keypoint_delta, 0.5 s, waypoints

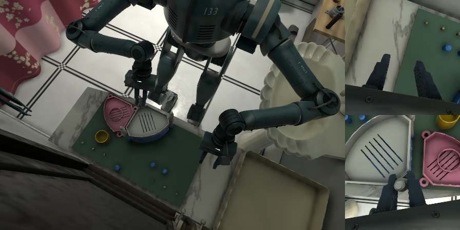R -100 750 332, -10 86 -50, -98 0 21, 16. L 155 744 97, -17 88 -44, -93 0 37, 40. Base. Camera 899, 3 94 35, 100 -3 0

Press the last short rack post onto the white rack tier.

R500514500482500503514500497 L500500500500500500500500500 B499500500
